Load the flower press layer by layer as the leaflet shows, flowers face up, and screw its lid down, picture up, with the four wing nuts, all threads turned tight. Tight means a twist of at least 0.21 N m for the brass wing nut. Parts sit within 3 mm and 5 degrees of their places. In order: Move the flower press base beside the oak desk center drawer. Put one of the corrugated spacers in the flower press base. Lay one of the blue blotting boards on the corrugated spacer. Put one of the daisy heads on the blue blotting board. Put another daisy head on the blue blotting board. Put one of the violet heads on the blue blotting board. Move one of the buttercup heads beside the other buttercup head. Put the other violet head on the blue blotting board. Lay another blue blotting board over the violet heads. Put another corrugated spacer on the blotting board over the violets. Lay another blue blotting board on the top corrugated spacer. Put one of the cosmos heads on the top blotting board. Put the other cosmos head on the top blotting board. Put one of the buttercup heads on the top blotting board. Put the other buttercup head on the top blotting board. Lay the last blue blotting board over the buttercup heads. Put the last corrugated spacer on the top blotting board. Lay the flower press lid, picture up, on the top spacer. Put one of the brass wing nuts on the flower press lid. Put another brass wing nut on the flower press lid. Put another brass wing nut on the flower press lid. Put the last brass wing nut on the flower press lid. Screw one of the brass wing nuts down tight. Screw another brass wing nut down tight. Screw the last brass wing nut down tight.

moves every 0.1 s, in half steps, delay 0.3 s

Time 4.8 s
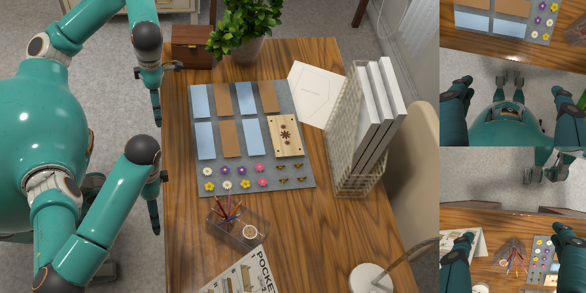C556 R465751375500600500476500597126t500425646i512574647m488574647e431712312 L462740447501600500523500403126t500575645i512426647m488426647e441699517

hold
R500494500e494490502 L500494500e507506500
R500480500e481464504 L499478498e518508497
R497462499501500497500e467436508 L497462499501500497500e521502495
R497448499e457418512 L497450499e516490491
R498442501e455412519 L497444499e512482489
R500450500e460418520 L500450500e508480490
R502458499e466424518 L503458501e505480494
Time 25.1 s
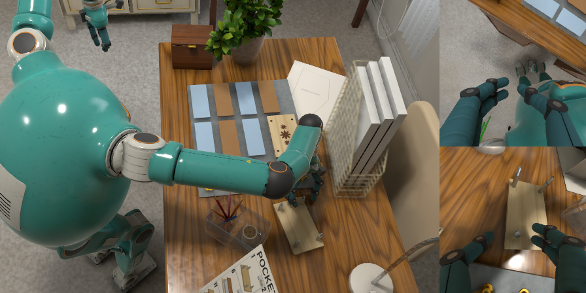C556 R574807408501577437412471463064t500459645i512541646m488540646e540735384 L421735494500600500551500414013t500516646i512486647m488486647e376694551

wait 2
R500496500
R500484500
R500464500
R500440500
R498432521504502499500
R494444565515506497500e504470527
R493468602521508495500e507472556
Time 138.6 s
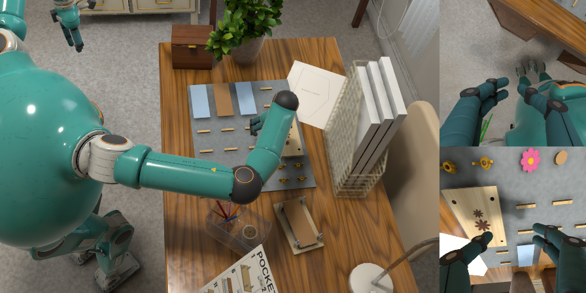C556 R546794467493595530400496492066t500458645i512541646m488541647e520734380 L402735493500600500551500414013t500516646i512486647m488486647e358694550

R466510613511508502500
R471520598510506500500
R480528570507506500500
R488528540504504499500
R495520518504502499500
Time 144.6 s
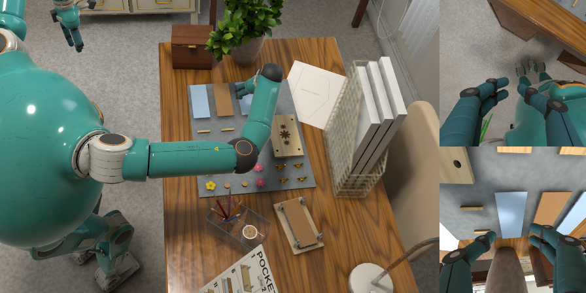C556 R535795503485588544402493480059t500461646i512538647m488537647e520744406 L402735493500600500551500414013t500516646i512486647m488486647e358694550

R496514515500510500500
R495516518500510500500
R495518518500512500500
R495522518500514500500
R496530515500512500500
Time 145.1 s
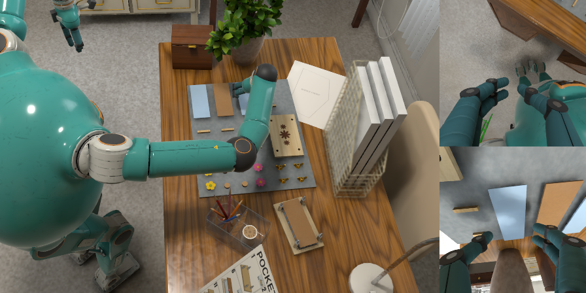C556 R533799507489588545401493489066t500458646i512541647m488541647e520745408 L402735493500600500551500414013t500516646i512486647m488486647e358694550

R496538512500510500500
R497532507
R500518500
R500508500
hold
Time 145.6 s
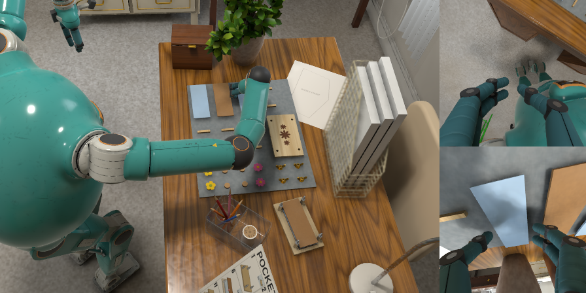C556 R532806511493588546400493498066t500458646i512541647m488541647e518749411 L402735493500600500551500414013t500516646i512486647m488486647e358694550

hold
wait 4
Rt500508500i500492500m500492500
Rt500502500i500498500m500498500
Rt500506499i500496499m500496499
Rt500508499i500494499m500494499
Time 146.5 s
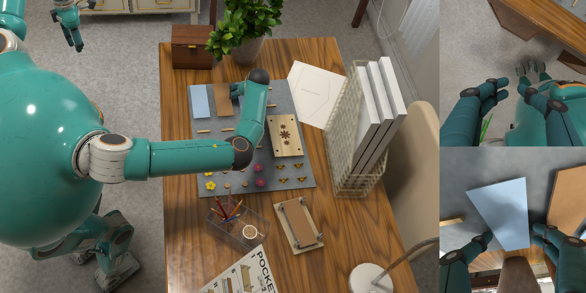C556 R532808511493588546400493499066t500458646i512541647m488541647e518750411 L402735493500600500551500414013t500516646i512486647m488486647e358694550

R500500500
Rt500506499i500494500m500495500
Rt500506499i500492500m500496500
hold
Rt500506499
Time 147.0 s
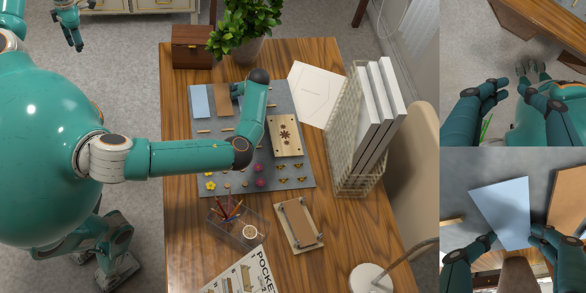C556 R532808511493588546400493499052t500465645i512536646m488533646e518750411 L402735493500600500551500414013t500516646i512486647m488486647e358694550

hold
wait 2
R500492500
R500482500
R501472502
R502466499500498500500i500492499m500498500
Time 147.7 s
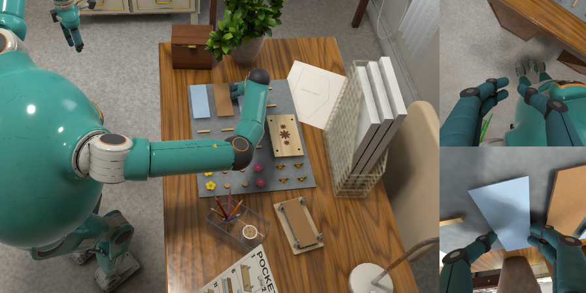C556 R532808511493588546400493499051t500465645i512535647m488532646e518750411 L402735493500600500551500414013t500516646i512486647m488486647e358694550

R506450484500482500500
R511438463500464500500
R523448431500446500500
R532470402500432500500
R536488390498424501500
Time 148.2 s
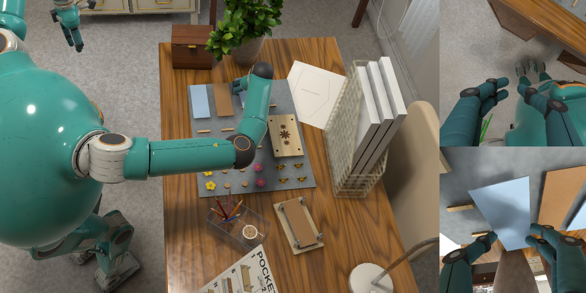C556 R533800510491588546400493494049t500466645i512536647m488528646e519746410 L402735493500600500551500414013t500516646i512486647m488486647e358694550

R532496395501422502500
R531500404501422502500
R530502406498420501500
R526500411497420499500
R526500414499422498500
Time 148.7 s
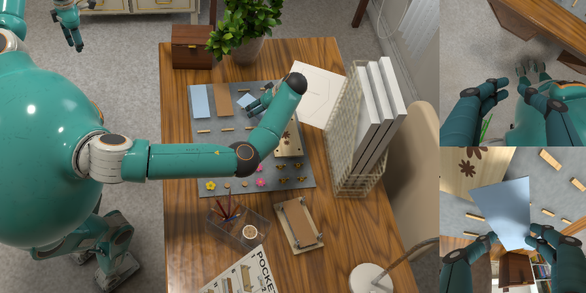C556 R541792483464588530427494432049t500466645i512536647m488528646e521742402 L402735493500600500551500414013t500516646i512486647m488486647e358694550

R526500414500422500500
R524502415497420499500
R524500418499420498500
R524500418499420498500e503478491
R525500417499422498500e505468472
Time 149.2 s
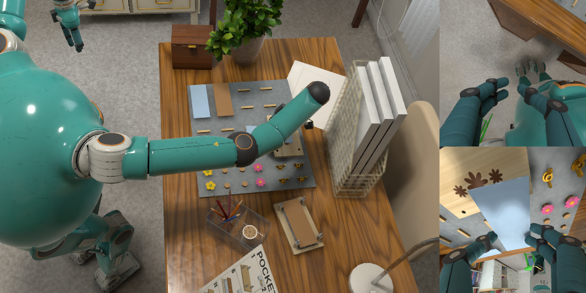C556 R549792458453588499491494401049t500466645i512536647m488528646e520740408 L402735493500600500551500414013t500516646i512486647m488486647e358694550

R526498414499422498500e507460457
R524500411500422500500
R524498408500422500500
R526502404498420501500
R527498401500422500500
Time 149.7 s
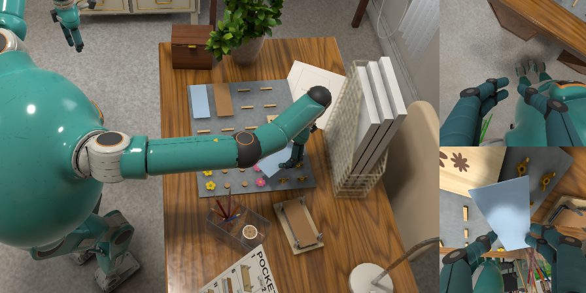C556 R556792434466589468559493420049t500466645i512536647m488528646e521733403 L402735493500600500551500414013t500516646i512486647m488486647e358694550

R528498396500424500500
R529498390500424500500
R527500399500436500500
R524498411500450500500
R517498437500466500500
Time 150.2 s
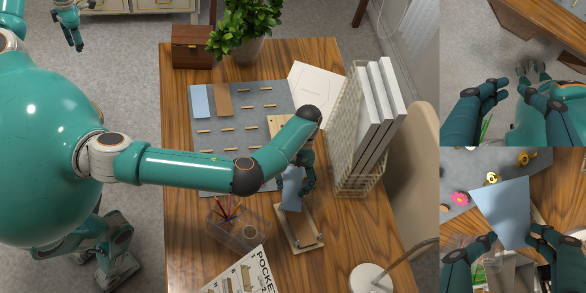C556 R564792407497588453598493480049t500466645i512536647m488528646e520726380 L402735493500600500551500414013t500516646i512486647m488486647e358694550

R510500459500480500500
R506500481498490501500
hold
R498500501500500500500
R498500501
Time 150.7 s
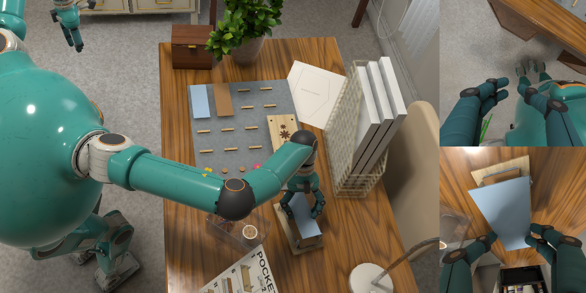C556 R569792390513589455599493515049t500466645i512536647m488528646e513719362 L402735493500600500551500414013t500516646i512486647m488486647e358694550

hold
hold
hold
R502512499
R502526499500498500500
R501540497t500506500i500491499
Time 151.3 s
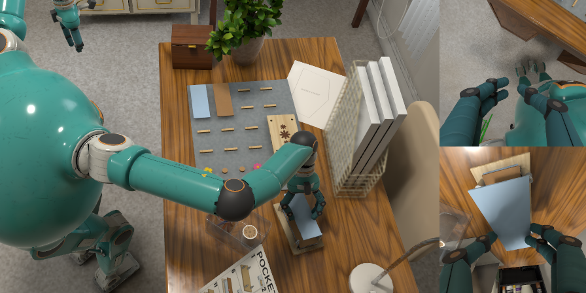C556 R569792389513588455598493516049t500466645i512536647m488528646e513719361 L402735493500600500551500414013t500516646i512486647m488486647e358694550

R501548497
R502544499
R500534500
R500520500
R500512500
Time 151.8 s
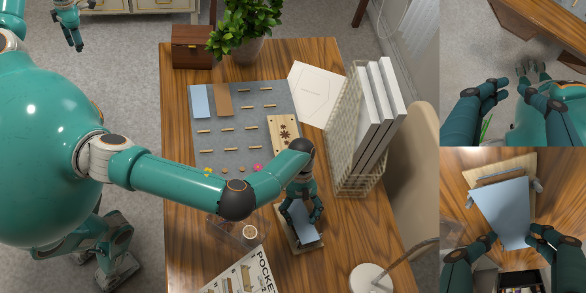C556 R569800388513588455598494517049t500466646i512536647m488528646e514721363 L402735493500600500551500414013t500516646i512486647m488486647e358694550

R500506500
hold
hold
hold
hold
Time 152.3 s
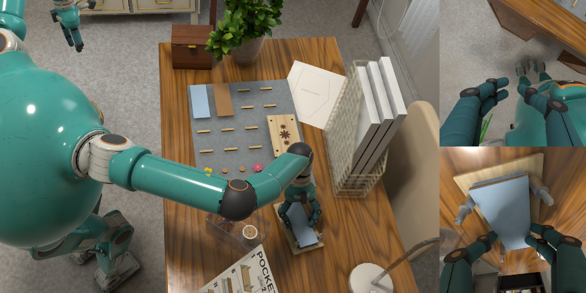C556 R569805388514588455598494517049t500466646i512536647m488528646e515724364 L402735493500600500551500414013t500516646i512486647m488486647e358694550

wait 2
Rt500503499i500495499
Rt500500499i500499500
Rt500498500i500502500m500502500
Rt500497500i500503500m500503500
Rt500496500i500504500m500505500
Rt500494500i500506500m500510500
Rt500496500i500503500m500510500
Ri500501500
Ri500499500
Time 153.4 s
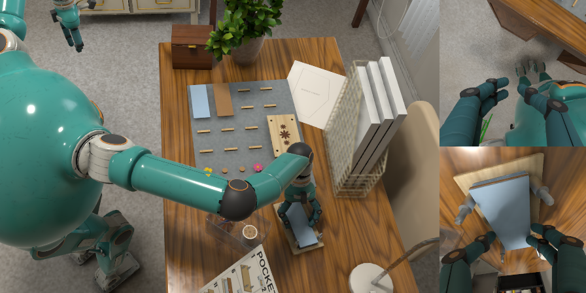C556 R569805388514588455598494517053t500463646i512538647m488530646e515724364 L402735493500600500551500414013t500516646i512486647m488486647e358694550

hold
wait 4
R500492500
R500480500
R496464505502504499500
R490446514504514499500
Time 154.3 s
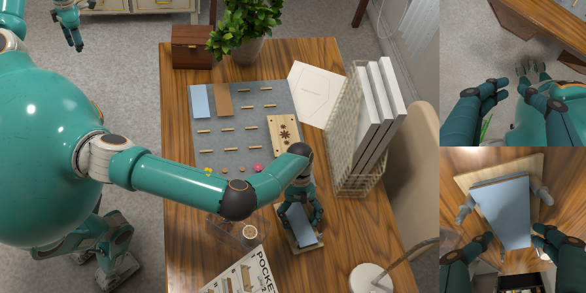C556 R569805388514588455598494517065t500459645i512541647m488540646e515724364 L402735493500600500551500414013t500516646i512486647m488486647e358694550

R480448531511530502500
R463468552518552502500
R454488563523566501500
R454496563524570500500
R455498558524570496500
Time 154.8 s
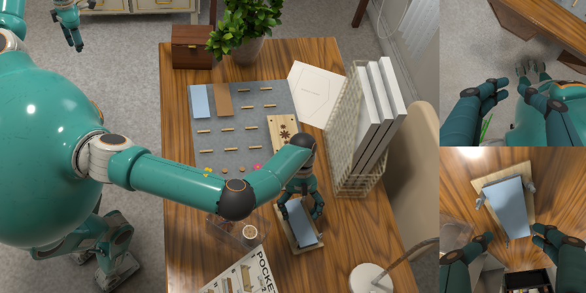C556 R567795392509590458600493506065t500459645i512541647m488540646e514720363 L402735493500600500551500414013t500516646i512486647m488486647e358694550

R457500554523570491500
R457502554522572490500
R455504558523572487500
R455512558519568485500
R455522555515562483500
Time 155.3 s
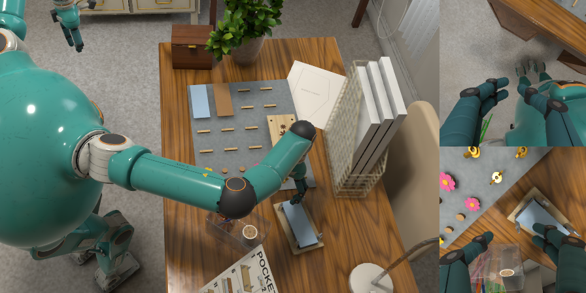C556 R554794408491597479583496444065t500459645i512541647m488540646e514720363 L402735493500600500551500414013t500516646i512486647m488486647e358694550

R464528547510550486500
R476528529507532493500
R489520512505516497500
R498508504
R500502500500502500500
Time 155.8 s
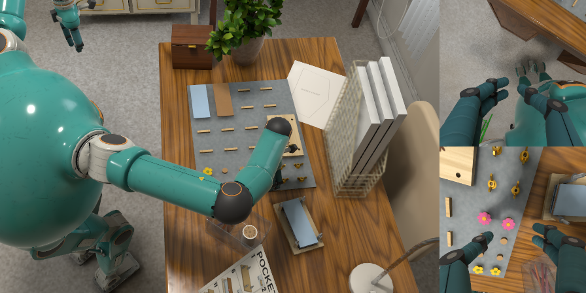C556 R542798423498600498538499407065t500459645i512541647m488540646e512718359 L402735493500600500551500414013t500516646i512486647m488486647e358694550

hold
R500500500
hold
hold
hold
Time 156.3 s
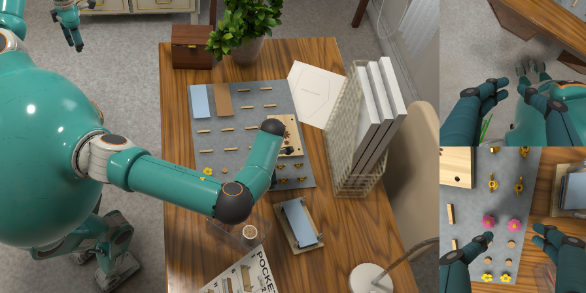C556 R541800425500600500531500405065t500459645i512541647m488540646e512719360 L402735493500600500551500414013t500516646i512486647m488486647e358694550

R500502500t500508500i500492500m500491501e499492503
Rt500512500i500488500m500488501
R500502500t500511500i500488500m500489500
R502506499t500504499i500497499m500497499
R502506499t500503500i500497500m500497500
R500506500t500503500i500497500m500498500
R500504500t500506499i500494499m500495499
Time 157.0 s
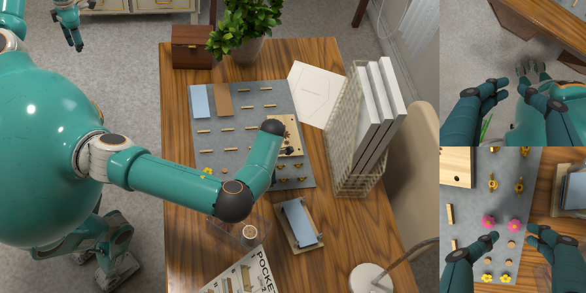C556 R541801425500600500531500405045t500469646i512531647m488530647e512718360 L402735493500600500551500414013t500516646i512486647m488486647e358694550

R500506500t500501500i500498500m500499500
R501506497t500499500
R501506497
R502506499501500497500i500501500
R500510500
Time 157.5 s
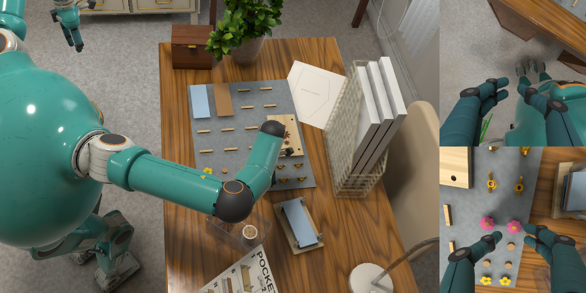C556 R541803425499600500531500405036t500473645i512526646m488527646e513719360 L402735493500600500551500414013t500516646i512486647m488486647e358694550

R500522500
R502532499
R502528499
R500516500
R499508498
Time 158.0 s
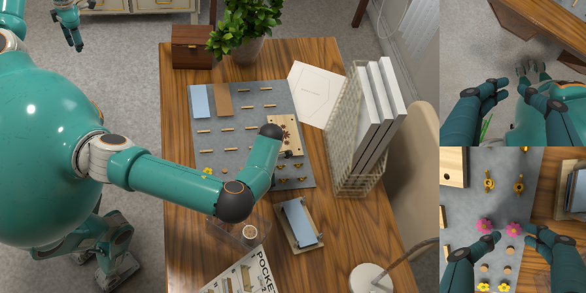C556 R541806425501600500531500405038t500472645i512527647m488527646e513719361 L402735493500600500551500414013t500516646i512486647m488486647e358694550

hold
R500500500
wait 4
Rt500504500i500495500m500495500
hold
Rt500504500i500495500m500495500
Rt500504500i500495500m500495500
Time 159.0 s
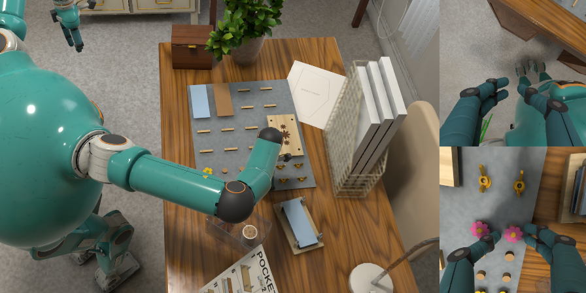C556 R541810424501600500531500405038t500472645i512527647m488527646e514721361 L402735493500600500551500414013t500516646i512486647m488486647e358694550

Rt500504500i500496500m500496500
Rt500499500i500499500m500499500
Rt500510497i500492498m500492498
Rt500519492i500485494m500485494
Rt500523490i500482493m500482493
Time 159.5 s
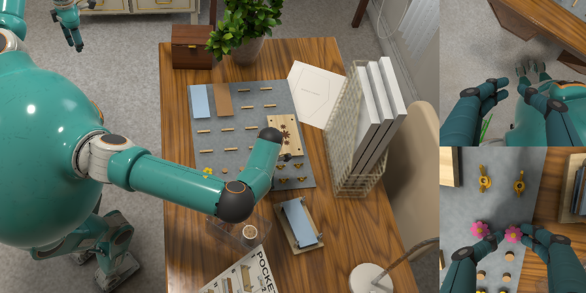C556 R541810424501600500531500405025t500478645i512520647m488520647e514721361 L402735493500600500551500414013t500516646i512486647m488486647e358694550

Rt500519492i500484494m500485494
Rm500485495
Rt500518493i500485495
Rt500517493i500486495m500486495
Rt500517494
R500494500t500516494m500487495
R500486500i500487495
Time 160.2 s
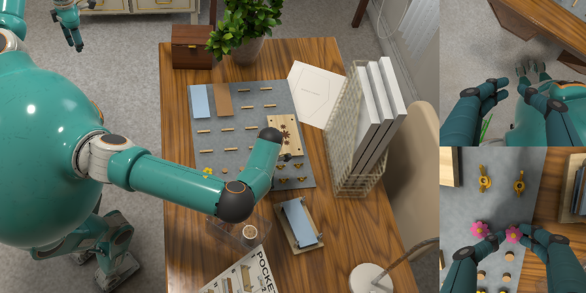C556 R541810424501600500531500405021t500480644i512518646m488518646e514721361 L402735493500600500551500414013t500516646i512486647m488486647e358694550

R500470500i500487496m500488496
R502452499t500515495
R515440487500504500500i500488496
R538440464500506500500
R560454442499508503500t500514495i500489496m500489496
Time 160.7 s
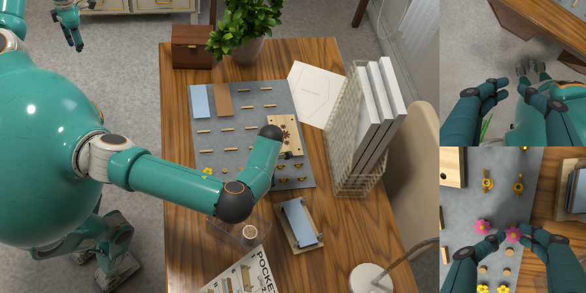C556 R542805424501600500531500405021t500480644i512518646m488518646e513720360 L402735493500600500551500414013t500516646i512486647m488486647e358694550

R575476429499510503500t500513496m500490497
R575494429500510500500t500512496i500490497
R564502438500508500500i500491497m500491497
R549504454t500511496m500492497
R531506471499502498500i500492497
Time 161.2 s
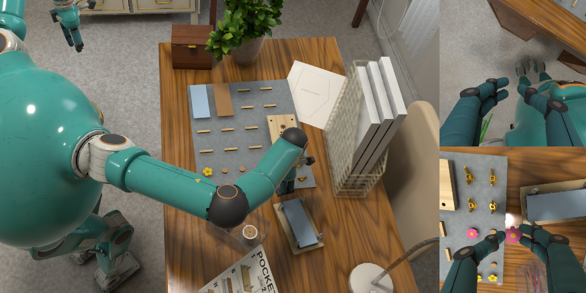C556 R553794413500600500525500403021t500480645i512518646m488518646e510715356 L402735493500600500551500414013t500516646i512486647m488486647e358694550

R517506486499502498500t500510497m500492498
hold
R502502499
hold
Ri500493498m500493498
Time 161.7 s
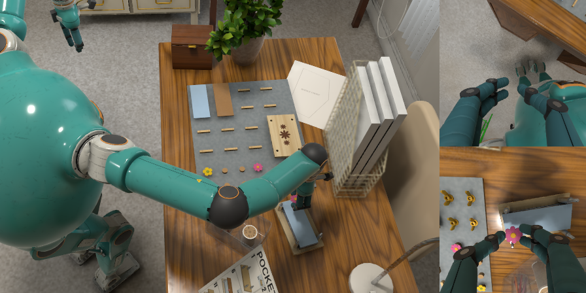C556 R565795403500600500521500402022t500480645i512518646m488518646e510716356 L402735493500600500551500414013t500516646i512486647m488486647e358694550

Rt500509497
Ri500494498m500494498
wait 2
R498514501500492500500t500508497
R497528499500486500500
R497534499500488500500
R500532500
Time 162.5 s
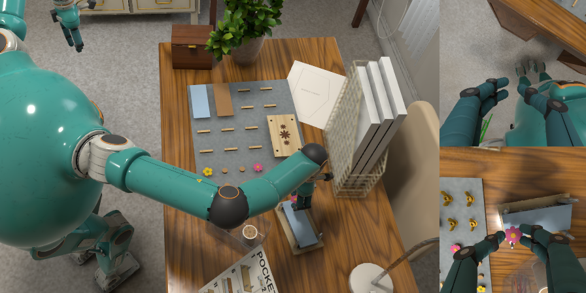C556 R565795403500600500521500402022t500479645i512519646m488518646e510717356 L402735493500600500551500414013t500516646i512486647m488486647e358694550

R501526502t500510497i500493498m500493498
R500516500
R500506500
hold
hold
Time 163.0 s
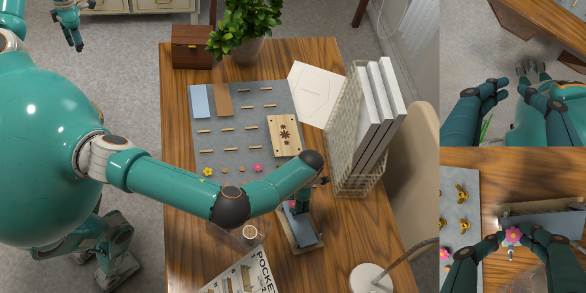C556 R565803403500600500528500404022t500479645i512519646m488518646e511719357 L402735493500600500551500414013t500516646i512486647m488486647e358694550

hold
Rt500509497
Rt500508497
Ri500494498
Rm500494498
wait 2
Rt500505499i500496499m500496499
Rt500499500i500499500m500499500
Rt500498500i500502500m500501500
Rt500498500i500503500m500503500
Rt500497500i500504500m500504500
Rm500504500
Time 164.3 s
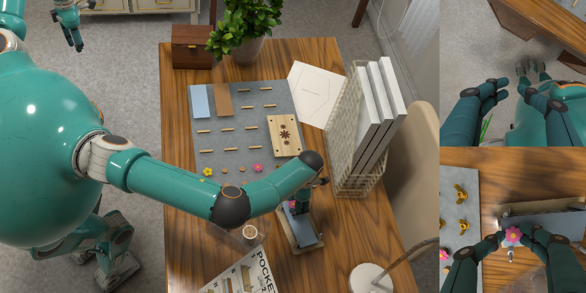C556 R565803403500600500528500404023t500479645i512519646m488519647e511719357 L402735493500600500551500414013t500516646i512486647m488486647e358694550

Ri500503500m500504500
hold
hold
Ri500501500
R500492500
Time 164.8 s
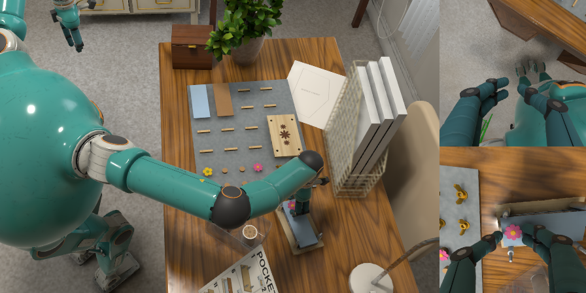C556 R565803403500600500528500404031t500475646i512523647m488523647e511719357 L402735493500600500551500414013t500516646i512486647m488486647e358694550

R500478500
R492464510
R480454528t500499500
R464460554
R445478582500498500500
R431496601e516504530
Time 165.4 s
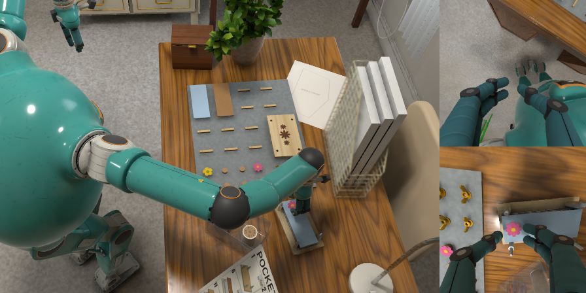C556 R564799404500600500528500404033t500475646i512525647m488525647e510718356 L402735493500600500551500414013t500516646i512486647m488486647e358694550

R429502605501498502500
R434510599501496502500
R442522581
R458530558
R477530533
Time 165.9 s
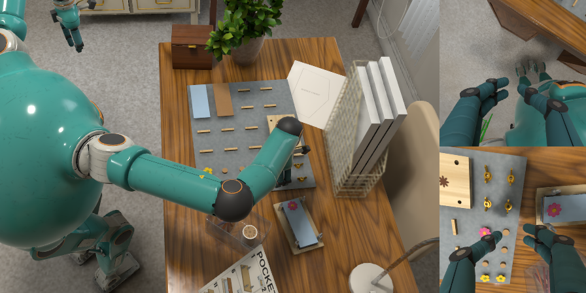C556 R552794422501600500529500404034t500474646i512525647m488525647e513718361 L402735493500600500551500414013t500516646i512486647m488486647e358695550

R490522514
R496510505
hold
hold
hold
